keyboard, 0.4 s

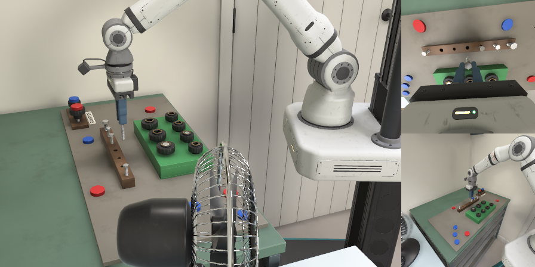R -206 523 1137, -1 100 -1, -36 0 93, 16. Camera 658, 0 45 89, 100 -1 0

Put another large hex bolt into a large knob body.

> d62 r21 w23 x9
